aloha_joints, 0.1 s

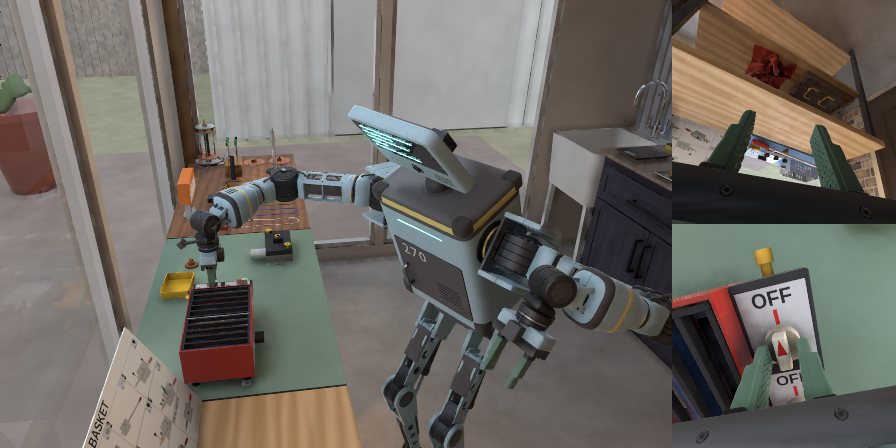R joints 116 56 -103 66 -84 81 40, 570 -486 934, 1 0 -100, -49 -87 0, 26. L joints 142 105 -95 136 -89 84 -159, 356 432 1088, 49 -9 -87, 19 98 0, 54. Torso joints 443. Base. Camera 1123 873 1840, -55 -71 -45, -79 62 0
[2.487, 1.840, -1.660, 2.370, -1.549, 1.468, -2.779, 0.49, 2.017, 0.970, -1.792, 1.160, -1.475, 1.418, 0.695, 0.23, 0.443, 0.000, 0.000, 0.000]

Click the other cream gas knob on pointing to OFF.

[2.487, 1.841, -1.660, 2.370, -1.549, 1.468, -2.780, 0.49, 2.029, 0.969, -1.788, 1.159, -1.474, 1.435, 0.694, 0.23, 0.443, 0.000, 0.000, 0.000]
